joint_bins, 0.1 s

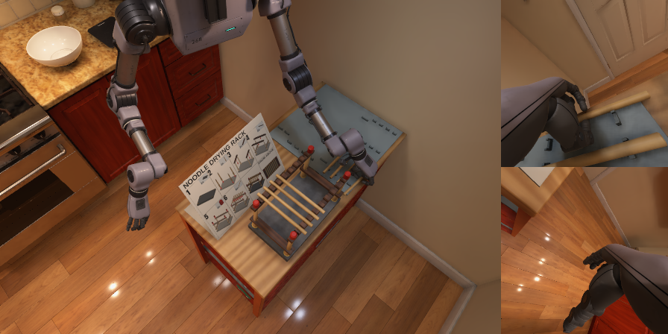R joints -17 23 97 -5 -69 0, 299 -495 46, -40 -46 -79, 91 -8 -41, 96, tips 15 -12 123, 26 105 124, 5 106 125, -16 106 122, -40 102 103. L joints 27 7 42 -16 -36 37, 597 387 9, 0 0 -100, -89 -47 0, 7, tips 16 -30 108, 22 -63 110, 5 -43 74, -11 -40 66, -27 -38 59. Torso joints 692. Base. Camera 933 -335 1204, -44 25 -86, 48 88 0

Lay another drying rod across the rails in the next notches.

128 128 128 128 128 128 255 128 128 128 128 128 128 128 128 128 128 128 128 128 128 128 128 128 128 128 128 128 1 128 128 128 128 128 128 128 128 128 128 128 128 128 128 128 128 128 128 128
